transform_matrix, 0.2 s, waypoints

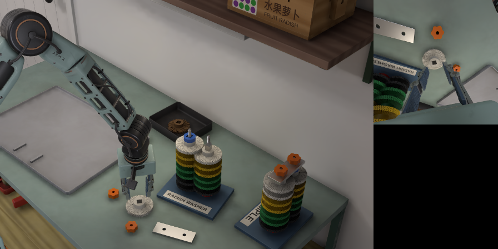R 512 -61 67, 16 22 -96, -83 56 0, 46. Base. Camera -165 -939 1116, 57 57 -59, 71 -70 0
matrix: -0.538 -0.828 0.156 0.512 -0.798 0.561 0.223 -0.061 -0.272 -0.005 -0.962 0.067; gripper: 0.046
base: 0.000 0.000 0.000

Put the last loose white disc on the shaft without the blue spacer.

matrix: -0.538 -0.828 0.156 0.512 -0.798 0.561 0.222 -0.064 -0.272 -0.005 -0.962 0.056
